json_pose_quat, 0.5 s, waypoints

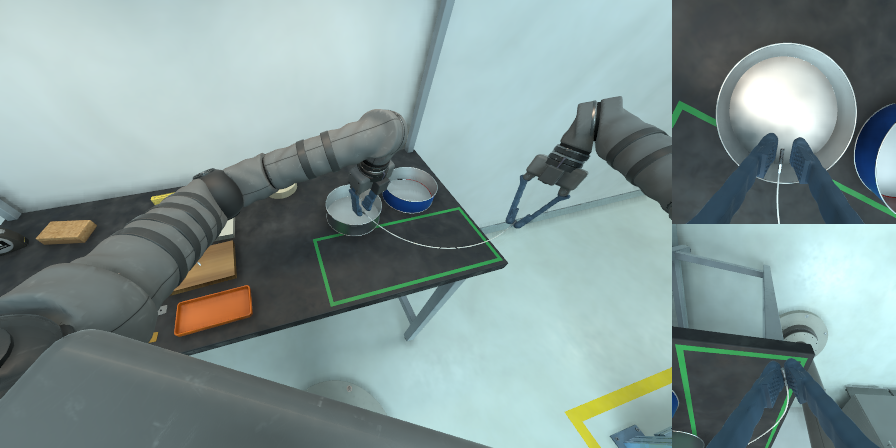R 602 -333 78, -32 19 -93, -61 -79 5, 3. L 566 60 68, 16 9 -98, 76 -65 6, 15. Camera 94 18 562, 62 15 -77, 24 -97 0
{"right": {"position": [0.602, -0.333, 0.078], "rotation": [0.036, -0.927, 0.324, 0.186], "gripper": 0.003}, "left": {"position": [0.566, 0.060, 0.068], "rotation": [0.009, -0.904, -0.417, -0.090], "gripper": 0.015}}

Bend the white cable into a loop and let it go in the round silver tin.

{"right": {"position": [0.603, -0.333, 0.078], "gripper": 0.000}, "left": {"position": [0.566, 0.058, 0.067], "rotation": [0.006, -0.901, -0.420, -0.108], "gripper": 0.020}}
